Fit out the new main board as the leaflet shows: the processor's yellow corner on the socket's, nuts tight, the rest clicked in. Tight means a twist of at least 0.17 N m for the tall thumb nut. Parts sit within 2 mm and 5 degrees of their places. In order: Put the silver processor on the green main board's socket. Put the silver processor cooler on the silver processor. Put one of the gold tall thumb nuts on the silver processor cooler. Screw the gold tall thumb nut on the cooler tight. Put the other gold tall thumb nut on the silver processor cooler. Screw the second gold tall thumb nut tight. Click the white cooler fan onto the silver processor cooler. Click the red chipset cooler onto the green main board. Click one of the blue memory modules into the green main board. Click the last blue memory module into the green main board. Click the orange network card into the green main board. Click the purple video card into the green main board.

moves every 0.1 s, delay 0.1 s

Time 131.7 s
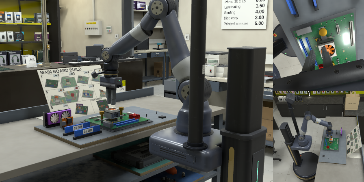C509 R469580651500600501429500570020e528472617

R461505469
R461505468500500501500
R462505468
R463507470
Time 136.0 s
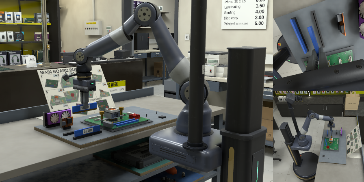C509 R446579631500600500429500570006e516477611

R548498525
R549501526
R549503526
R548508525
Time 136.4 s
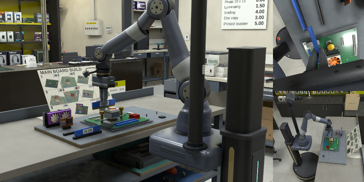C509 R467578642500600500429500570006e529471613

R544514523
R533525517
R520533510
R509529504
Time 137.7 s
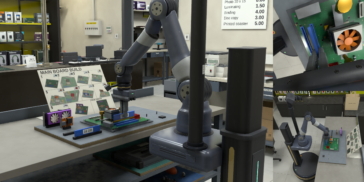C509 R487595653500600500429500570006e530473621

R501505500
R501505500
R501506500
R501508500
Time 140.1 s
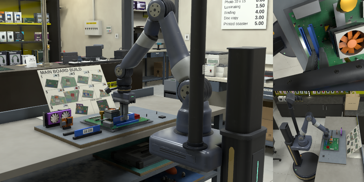C509 R487598653500600500429500570012e528474622

hold
R501499500
R501497500
R501493500
R500488499
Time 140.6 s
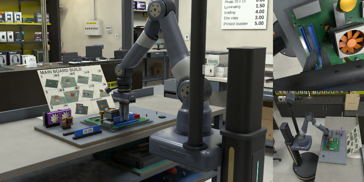C509 R487598653500600500429500570016e529473622

R496479495
R491474490
R481480479
R472491470500501500504
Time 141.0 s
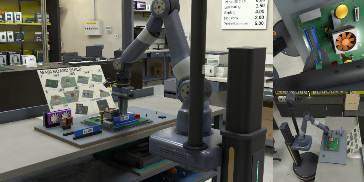C509 R484589650500600500429499570016e533470616

R468498466
R467501465
R467502465
R467502465
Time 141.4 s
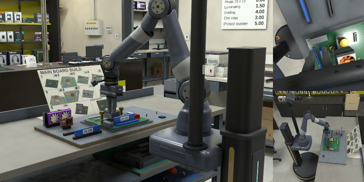C509 R471587637500600501430499571020e528472612

R468501466
R468502466500500500500
R471504469
R476507473
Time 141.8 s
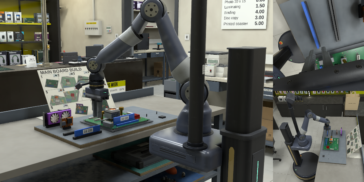C509 R456588621500600501430499571020e519475607

R484508483
R492508492
R498505497499501500500
hold
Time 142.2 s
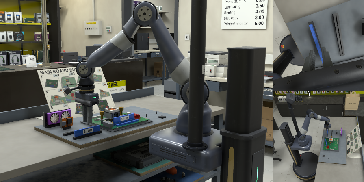C509 R449592613500600501430499571020e512479604

hold
hold
R502504501500499501500
R502509501
R502515500500499500500
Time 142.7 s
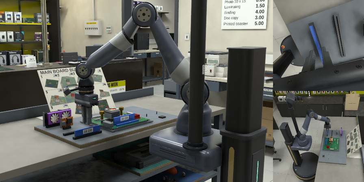C509 R448593612500600501430500571020e511479604

R502519500500499500500
R502517500
R501511501
R501505501500500501500
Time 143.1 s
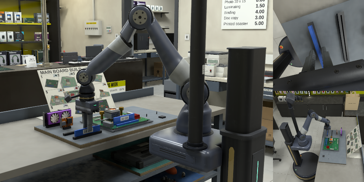C509 R449601612500600501429500570020e507482605

R501501500
hold
R501499500500500500480
hold
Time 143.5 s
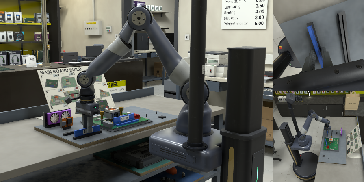C509 R449602612499600501429499570020e506483605

hold
hold
hold
hold
R501493500
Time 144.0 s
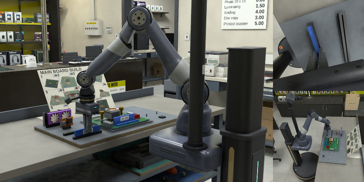C509 R449602612500600501429499570006e506483605

R502484501
R503471502
R507463506
R520467516
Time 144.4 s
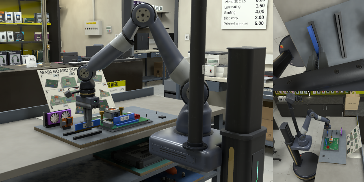C509 R449593613499600501429499570006e510480604

R534477528
R541488534
R542495535
R542499535
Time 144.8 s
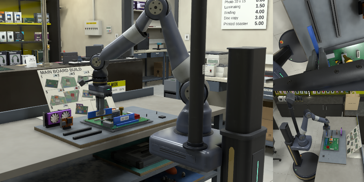C509 R464585625499600500429499571006e524472607

R543500536
R543500536
R541503534
R535513530
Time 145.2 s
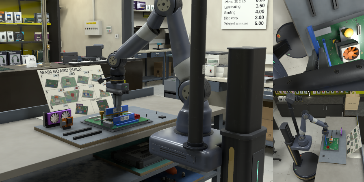C509 R482585641499600500429499571006e535469611

R528521524
R516522513
R506518504
R500509500
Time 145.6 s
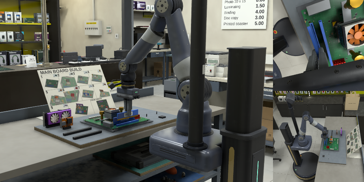C509 R492593649500600500429500570006e535470617

hold
hold
R501500500
hold
R501502500
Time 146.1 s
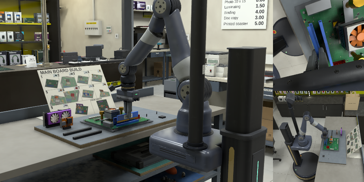C509 R491595649500600501429499570006e534471618

R500504500
R500505500
R501505500
R501505499
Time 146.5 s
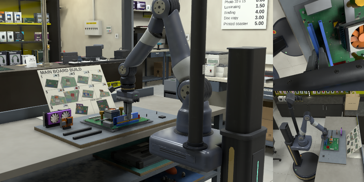C509 R491597649500600501429499570006e532471619

R501506500
R501507500
R501509500
R501511500
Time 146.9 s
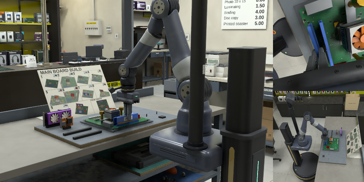C509 R491597649500600501429499570006e532471619

R501512500
R501514500
R501516500
R501515500
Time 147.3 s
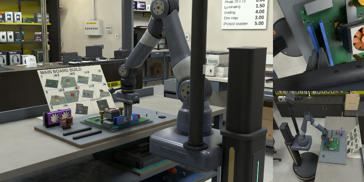C509 R491599649499600501429499570006e531472620

R500500501
hold
hold
hold
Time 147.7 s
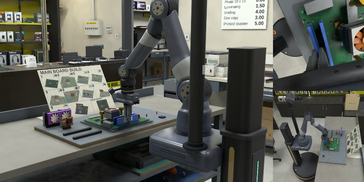C509 R491599649500600500429500570006e531472620

hold
hold
R501499500
R501498500
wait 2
R501499500500500500510
hold
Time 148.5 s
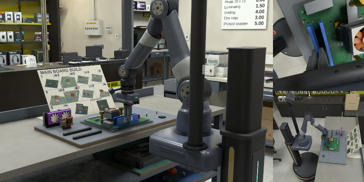C509 R491599649500600500429499570006e531472620

hold
hold
R501498500
R501497500
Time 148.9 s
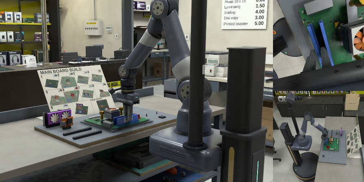C509 R491599649500600500429500570016e531472620

R500492500
R500485500
R500472500
R496463499500500500507
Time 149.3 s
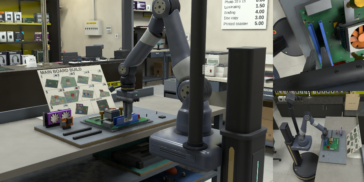C509 R491595649500600500429499570016e534471618

R479468497
R461480496
R451492495
R448499494
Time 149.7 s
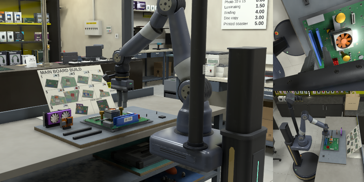C509 R479581647500600501429499571023e533470614

R448501494
R448501494
R448502494500499501500
R449502494
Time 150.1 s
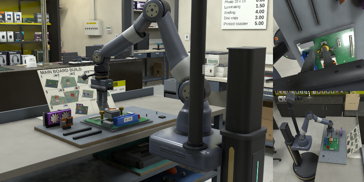C509 R456582644500600501429500570023e518477616

R449501494
R449501494
R453504495500500500500
R459506495
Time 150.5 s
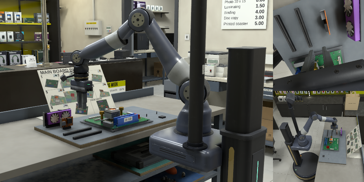C509 R436582642500600501429500570023e506485617

R472508497
R486509499
R496506500
hold
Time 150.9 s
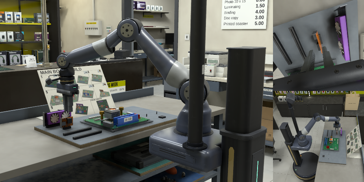C509 R422586640501600501429500570023e496495617

hold
hold
hold
R501504500
R502511501
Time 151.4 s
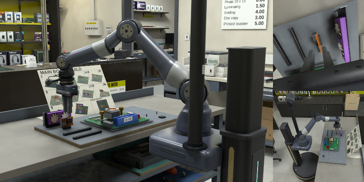C509 R422587640500600501429500570023e496495618

R502517501
R502520501
R502519500
R502514500500501501500
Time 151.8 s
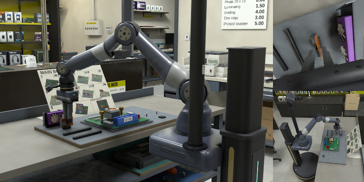C509 R422595641500600501429500570023e494497618

R501506500
R501501500500500500500
hold
R501499500500500500484
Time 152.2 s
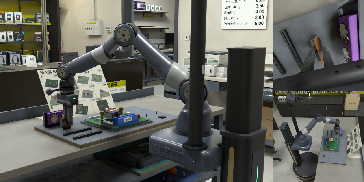C509 R422598641500600501429499570023e493499619

hold
hold
hold
hold
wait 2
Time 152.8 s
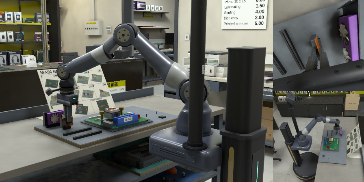C509 R422598641500600501429499571009e493499619

hold
R502494500
R502487500
R502477501
R504471503
R517474511
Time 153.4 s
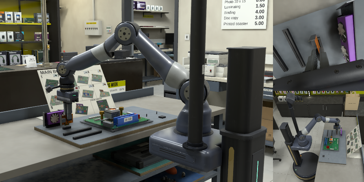C509 R422593641500600501429499571009e494497618

R531483520
R538493525
R539499527
R540502527
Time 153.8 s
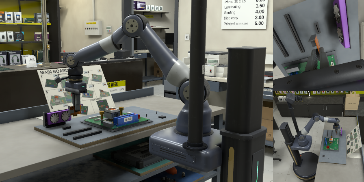C509 R433585648500600501429499571009e503489621

R539503526
R535505524
R530507520
R521509513
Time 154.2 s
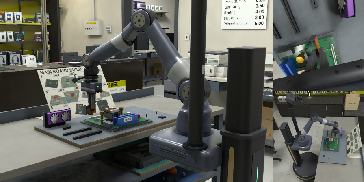C509 R449587660500600501429499570009e512484625

R511508507
R504505502
hold
hold
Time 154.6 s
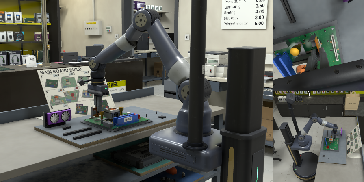C509 R455591664500600501429499570009e513484627

R501499500
hold
R502500500
R503501500
R502502500
R501503500
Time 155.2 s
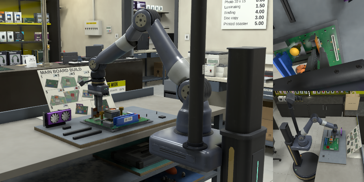C509 R455591664500600501429499570009e513484627

R501504500
R502505500
R501505500
R501504500
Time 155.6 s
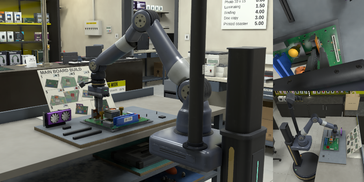C509 R455593664500600501429499570009e512484628

R501504500
R501505500
R501507500
R501509500
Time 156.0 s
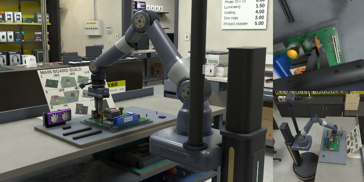C509 R455594664500600501429499570009e512485628

R501512500
R501514500
R501516500
R501518500
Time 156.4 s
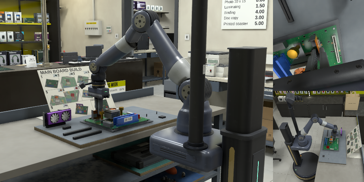C509 R455594664499600501429499570009e512485628

R501520500
R500500501
hold
hold
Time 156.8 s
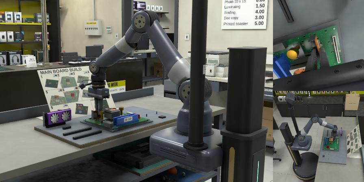C509 R455595664500600500429500571009e512485628

hold
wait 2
R501498500
R501496500
hold
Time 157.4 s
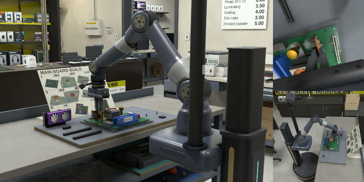C509 R455595664500600500429500571009e512485628

hold
R501497500500500501511
R501498500
hold
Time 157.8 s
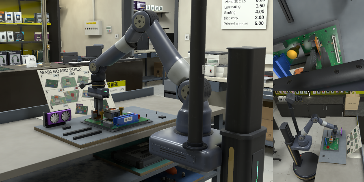C509 R455594664500600500429499571019e512485628

R501499500
R501498500
R501497500
R502492499
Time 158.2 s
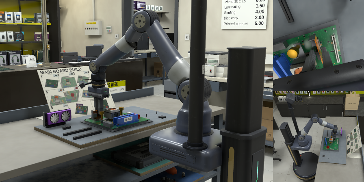C509 R455593664499600500429499571020e512485628

R501484499
R500470500
R496461499
R479468495
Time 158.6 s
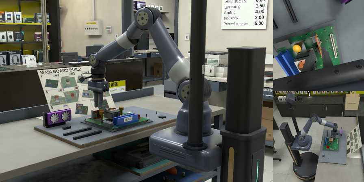C509 R455584664499600500429499571020e515482626

R460481491500500500509
R450493489
R448498489
R448501489
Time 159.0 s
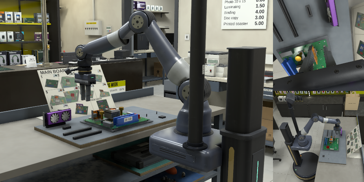C509 R437577660500600501429499571029e509486625

R448502489
R451503490500499500500
R457505491
R470508494
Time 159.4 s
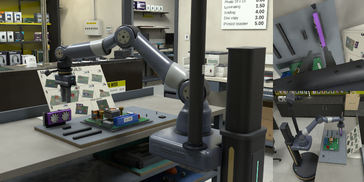C509 R415578655501600501429500570029e493501625

R485509497
R495504499
hold
R501499500500500501500
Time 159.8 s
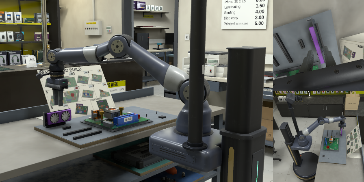C509 R408581654500600501429500570029e487511625

hold
hold
R502505500
R502512500
